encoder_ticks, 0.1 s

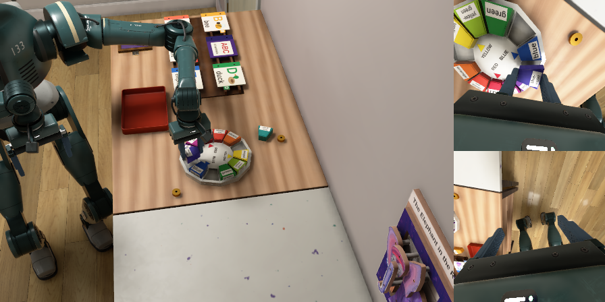R joints 104 14 -85 93 -76 98 -100, 417 2 227, 0 0 -100, 0 -100 0, 110. L joints 66 68 -67 97 -98 93 -161, 447 393 68, -2 1 -100, -14 -99 0, 44. Torso joints 319. Base. Camera 1372 -56 1173, -58 36 -73, 53 85 0
3227,2210,1086,3103,1180,3163,911,110,2800,2824,1289,3153,929,3107,213,44,319,0,0,2048

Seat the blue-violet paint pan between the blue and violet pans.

3227,2210,1086,3103,1180,3163,911,110,2794,2823,1286,3152,926,3099,211,41,319,0,0,2048
